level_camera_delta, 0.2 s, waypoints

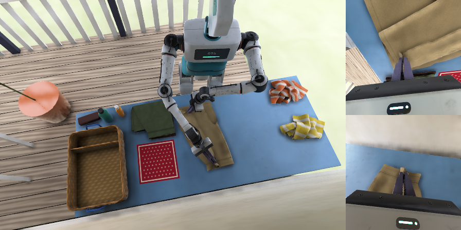R 227 1255 178, 57 61 -55, -81 32 -48, 5. L 82 1254 532, -30 95 -5, 17 0 -99, 5. Base. Camera 1296, -3 93 37, 100 3 0

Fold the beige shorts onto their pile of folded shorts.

R503494501500501501495 L511478502500500498495 B500500500
